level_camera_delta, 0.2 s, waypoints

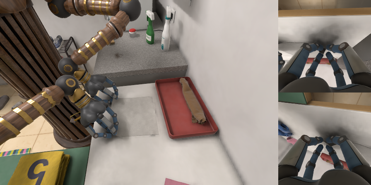R -159 568 277, 51 80 -32, 59 -6 80, 21, tips 0 -21 179, 20 0 179, 0 20 179, -20 0 179. L -180 569 496, 59 80 1, -61 44 66, 22, tips 0 21 179, 20 1 178, -1 -21 178, -20 0 178. Base. Camera 1419, -4 74 68, 100 5 0

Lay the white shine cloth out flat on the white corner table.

R497499499500499500501t500500500i500500500m500501500r500500500 L497500500500500500499t500499500i501500500m502501500r499500500 B500500500
